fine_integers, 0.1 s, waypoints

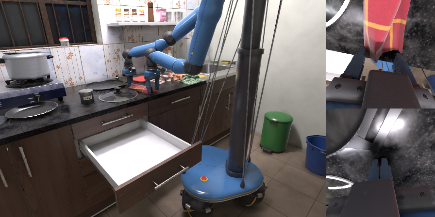R 666 -125 817, 1 0 -100, -56 -83 -1, 6. L 443 14 832, 0 0 -100, -53 -85 0, 62. Base. Camera 61 1174 1182, 25 -90 -37, -97 -25 -4
66643,-12493,81662,-29997,9128,-87,630,44304,1410,83198,-30167,8703,83,6226,0,0,0

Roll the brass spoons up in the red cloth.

66699,-12394,81758,-29902,9156,-132,0,45598,2228,82765,-30177,8606,20,5026,22,7,-4
